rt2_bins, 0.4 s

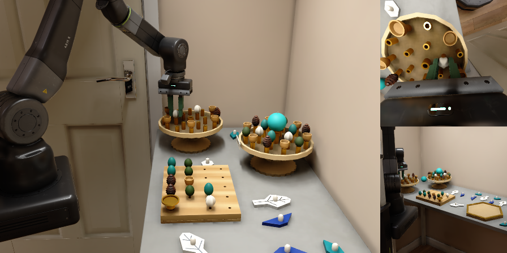R 550 178 127, 0 0 -100, -81 59 0, 23. Base. Camera 149 -915 559, 35 85 -39, 92 -39 -1

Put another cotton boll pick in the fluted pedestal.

0 128 128 128 128 128 128 168 128 128 128
